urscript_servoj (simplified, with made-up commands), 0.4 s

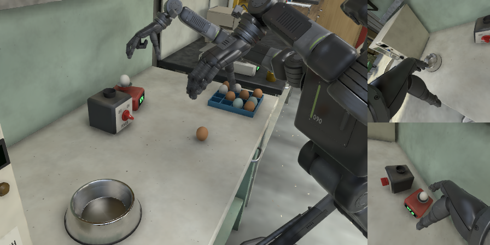R joints 65 79 -30 68 89 -79 -4, 474 -605 205, 9 21 -97, 99 -13 7, 96, tips 15 -12 123, 23 106 124, 6 106 125, -10 40 66, -22 39 60. L joints 122 6 -81 92 -98 99 -96, 430 -76 301, 0 0 -100, -100 0 0, 96, tips 15 12 123, 21 -106 124, 4 -106 125, -13 -107 122, -28 -104 102. Torso joints 272. Camera 760 549 613, -33 -79 -51, -94 34 8
right: servoj([1.1344, 1.3799, -0.5175, 1.1953, 1.5529, -1.3705, -0.0679])
right: rq_move(0)
right: set_thumb([0.015, -0.012, 0.123])
right: set_index([0.023, 0.106, 0.124])
right: set_middle([0.006, 0.106, 0.125])
right: set_ring([-0.010, 0.040, 0.066])
right: set_little([-0.022, 0.039, 0.060])
left: servoj([2.1337, 0.1067, -1.4057, 1.6016, -1.7082, 1.7229, -1.6682])
left: rq_move(0)
left: set_thumb([0.015, 0.012, 0.123])
left: set_index([0.021, -0.106, 0.124])
left: set_middle([0.004, -0.106, 0.125])
left: set_ring([-0.013, -0.107, 0.122])
left: set_little([-0.028, -0.104, 0.102])
set_torso([0.272])

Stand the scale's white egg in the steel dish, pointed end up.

right: servoj([1.4579, 1.1965, -0.8101, 0.9332, 1.4554, -1.3834, -0.2339])
right: set_middle([0.005, 0.106, 0.125])
right: set_ring([-0.010, 0.041, 0.067])
right: set_little([-0.021, 0.039, 0.060])
